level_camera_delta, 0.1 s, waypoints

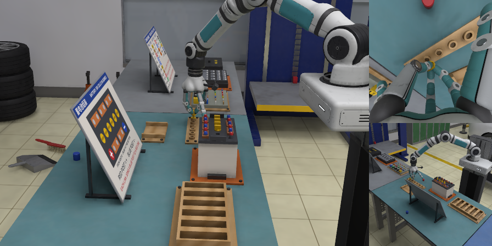R 48 611 1826, 0 100 0, -100 0 0, 4, tips 0 -6 145, 113 -37 129, 7 11 146, -6 10 146, -113 -37 129. Base. Camera 684, 0 34 94, 100 -1 0

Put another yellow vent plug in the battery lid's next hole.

R510470450500481500496t500517488i500500500m493489492r507489492l500500500 B500500500
